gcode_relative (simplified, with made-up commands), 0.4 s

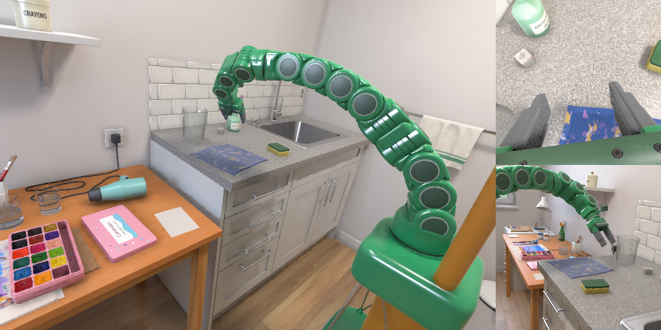R 850 96 1054, 30 -62 -73, -90 -44 1, 74. Camera 0 903 1340, 62 -68 -40, -69 -71 13

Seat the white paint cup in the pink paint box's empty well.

G91 G1 X90.0 Y-54.0 Z-22.8 A-6.7 B-3.4 C19.5 S70.6
